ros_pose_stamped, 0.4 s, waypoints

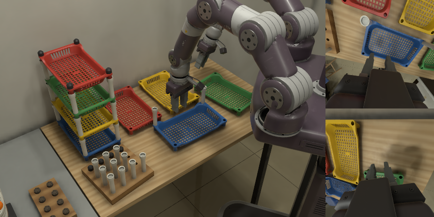R 450 -425 92, 28 16 -94, -29 -92 -25, 25. L 419 -20 159, 0 -1 -100, -46 -89 1, 34. Base. Camera 92 994 1037, 28 -71 -64, -94 -35 -2
right_pose: {position: {x: 0.4498, y: -0.4246, z: 0.0916}, orientation: {x: -0.972, y: 0.164, z: -0.127, w: 0.106}}
right_gripper: {position: 0.0254}
left_pose: {position: {x: 0.4194, y: -0.0202, z: 0.1588}, orientation: {x: 0.971, y: -0.239, z: 0.004, w: 0.006}}
left_gripper: {position: 0.0338}
base: {forward: 0.0000, left: 0.0000, turn_left: 0.000}

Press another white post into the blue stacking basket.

right_pose: {position: {x: 0.4498, y: -0.4246, z: 0.0914}, orientation: {x: -0.972, y: 0.164, z: -0.128, w: 0.106}}
left_pose: {position: {x: 0.4508, y: 0.1227, z: 0.1623}, orientation: {x: 0.971, y: -0.239, z: 0.005, w: 0.002}}
base: {forward: 0.0001, left: 0.0002, turn_left: 0.000}
